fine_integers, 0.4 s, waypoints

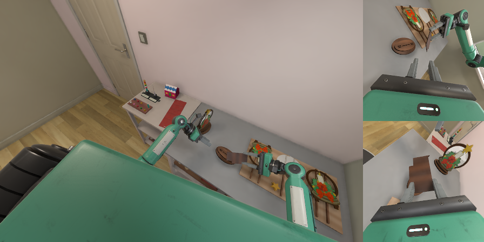R 483 -230 142, 22 82 -53, 73 22 64, 49. L 475 -4 197, -3 -86 -52, -76 -32 57, 28. Base. Camera 123 25 829, 56 21 -80, 35 -94 0
48345,-23049,14237,-12066,-22774,-13916,4866,47473,-433,19727,19475,-9157,4808,2837,0,0,0

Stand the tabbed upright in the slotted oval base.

48705,-18724,15728,-10271,-23978,-15545,3871,49399,-7369,17805,18248,-9840,3998,2837,2,9,2
